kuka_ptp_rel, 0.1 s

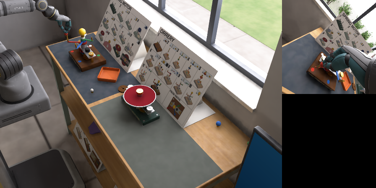R joints 69 -61 93 106 54 44 15, 415 310 162, 0 1 -100, 100 -4 0, 0, tips 14 34 104, 21 40 105, 6 40 105. Torso joints 524. Base. Camera 1 -1200 1043, 38 64 -66, 86 -51 0

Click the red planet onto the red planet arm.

PTP_REL {A1 -0.18, A2 0.22, A3 -0.51, A4 -0.14, A5 -0.37, A6 0.43, A7 0.06}
